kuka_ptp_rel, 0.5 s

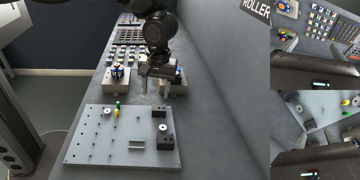R joints 103 11 -127 63 -63 27 72, 651 -202 88, 0 0 -100, -95 30 0, 60. L joints 132 15 -131 77 -74 46 143, 590 229 332, 0 0 -100, 0 100 0, 110. Torso joints 759. Base. Camera 573 -646 449, 2 79 -62, 100 -3 -2

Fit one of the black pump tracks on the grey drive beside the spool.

R: PTP_REL {A1 -3.77, A2 -0.03, A3 1.16, A4 -5.68, A5 -0.94, A6 -1.04, A7 -12.85}
L: PTP_REL {A1 0.16, A2 -0.10, A3 -0.07, A4 -0.14, A5 -0.12, A6 0.21, A7 -0.15}
SET_torso({t1 -1.5})
